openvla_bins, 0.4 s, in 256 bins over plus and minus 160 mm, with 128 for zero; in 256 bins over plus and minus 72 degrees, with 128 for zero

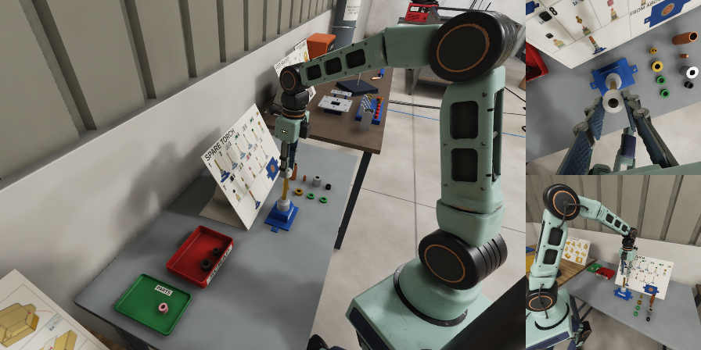R 76 -21 843, -3 78 62, 51 -52 69, 32. Base. Camera 721, 3 -78 -62

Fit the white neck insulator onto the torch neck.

130 129 130 127 136 134 50 128 128 128
